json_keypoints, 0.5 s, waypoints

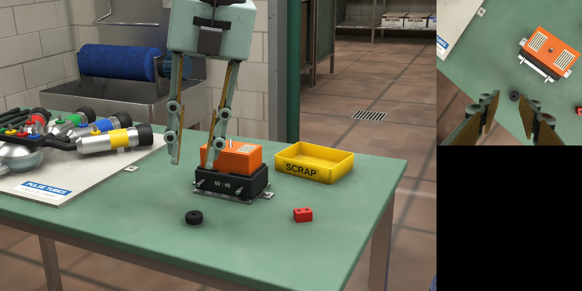R 873 -558 127, 6 -18 -98, -48 86 -19, 42. Camera 1541 -139 424, -82 -46 -35, -47 88 -4
{"arm": {"points": [866.0, -536.4, 244.5, 887.7, -584.6, 132.4, 858.2, -531.7, 120.9]}}

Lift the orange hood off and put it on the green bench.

{"arm": {"points": [822.7, -500.5, 255.9, 884.0, -585.3, 178.2, 809.7, -534.6, 130.8]}}
